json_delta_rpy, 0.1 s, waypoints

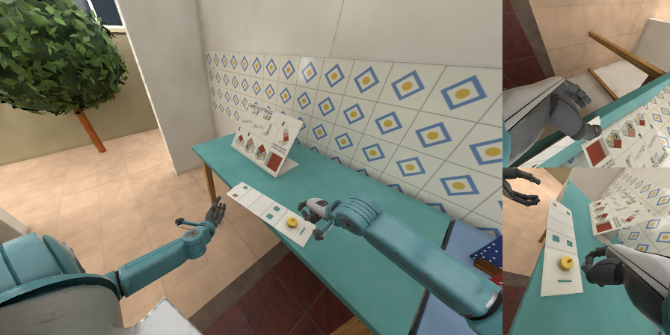R 530 48 919, 7 0 -100, 72 69 5, 0, tips 32 78 95, 29 110 121, 6 40 64. L 482 414 853, 93 26 26, -25 -7 97, 48, tips 15 -15 124, 23 -78 126, 6 -78 125. Base. Head 31 37. Camera 132 45 1409, 69 42 -60, 52 -85 0

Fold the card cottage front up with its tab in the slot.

{"right": {"position": {"x": -17.9, "y": -51.4, "z": -35.3}, "rotation": {"roll": 0.1, "pitch": 4.0, "yaw": 2.4}, "thumb": {"thumb_x": -0.1, "thumb_y": 0.1, "thumb_z": -0.2}, "index": {"index_x": 0.0, "index_y": -0.2, "index_z": 0.1}, "middle": {"middle_x": -0.1, "middle_y": -0.7, "middle_z": 0.0}}, "left": {"position": {"x": -0.3, "y": 0.2, "z": 0.3}, "rotation": {"roll": -0.2, "pitch": 0.1, "yaw": -0.1}, "thumb": {"thumb_x": 0.1, "thumb_y": 0.5, "thumb_z": 0.2}, "middle": {"middle_x": 0.0, "middle_y": -0.3, "middle_z": 0.0}}, "base": {"forward": 0.3, "left": -0.5, "turn_left": 0.0}, "head": {"pan": -0.5, "tilt": 0.1}}
